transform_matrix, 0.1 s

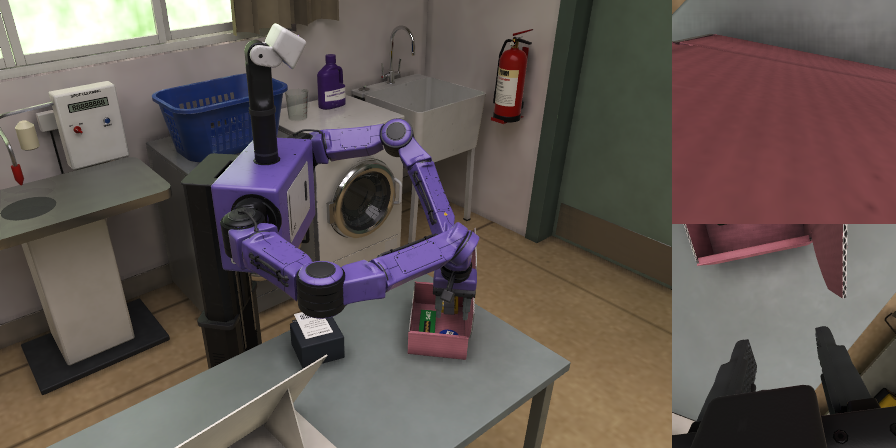R 545 -180 1019, 0 14 -99, 100 3 1, 51. L 537 65 870, 7 1 -100, 3 -100 -1, 75. Base. Camera 532 -1328 1889, -20 85 -49, 98 21 -3
right matrix: -0.026 1.000 0.001 0.545 0.989 0.025 0.144 -0.180 0.144 0.005 -0.990 1.019; gripper: 0.051
left matrix: 0.997 0.029 0.068 0.537 0.029 -1.000 0.007 0.065 0.069 -0.005 -0.998 0.870; gripper: 0.075
base: 0.000 0.000 0.000

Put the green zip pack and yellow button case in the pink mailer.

right matrix: -0.026 1.000 0.001 0.596 0.982 0.025 0.187 -0.198 0.187 0.006 -0.982 1.043
left matrix: 0.997 0.029 0.073 0.541 0.029 -1.000 0.005 0.066 0.073 -0.003 -0.997 0.826; gripper: 0.073
